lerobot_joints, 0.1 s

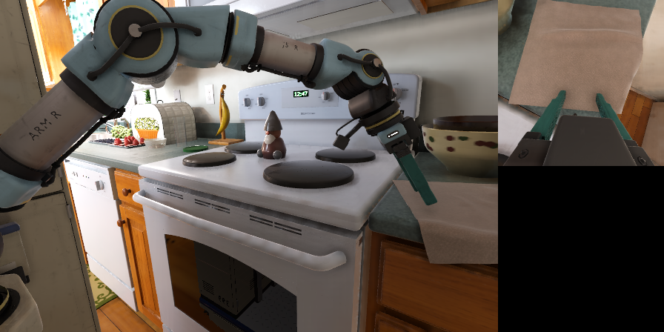R joints 32 43 -4 62 -17 51 42, 747 -615 943, 19 -46 -87, -93 -36 -1, 60. Torso joints 516. Camera 196 -659 1118, 75 62 -24, 63 -78 -5
{"j1.pos": 32.4, "j2.pos": 42.6, "j3.pos": -4.1, "j4.pos": 62.0, "j5.pos": -16.9, "j6.pos": 51.2, "j7.pos": 42.2, "grip.pos": 74, "t1.pos": 515.9}

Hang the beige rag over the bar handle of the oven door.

{"j1.pos": 32.3, "j2.pos": 43.1, "j3.pos": -4.4, "j4.pos": 63.2, "j5.pos": -17.0, "j6.pos": 49.4, "j7.pos": 42.7, "grip.pos": 74, "t1.pos": 515.9}
